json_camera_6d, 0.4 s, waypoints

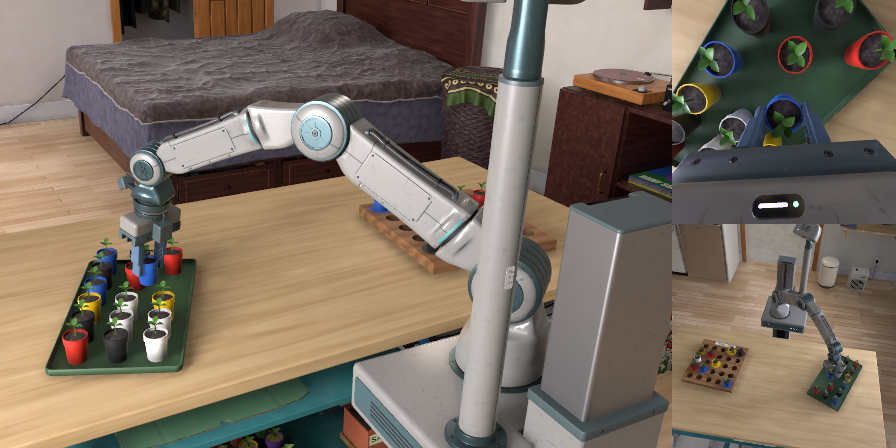R -367 81 1527, -16 86 49, 62 -30 73, 40. Base. Camera 779, 3 -92 -40
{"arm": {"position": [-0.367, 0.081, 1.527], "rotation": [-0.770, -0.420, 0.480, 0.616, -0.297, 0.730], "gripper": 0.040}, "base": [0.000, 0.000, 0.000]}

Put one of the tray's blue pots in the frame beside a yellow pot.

{"arm": {"position": [-0.226, 0.041, 1.572], "rotation": [-0.656, -0.464, 0.595, 0.741, -0.245, 0.626], "gripper": 0.030}, "base": [0.000, 0.000, 0.000]}
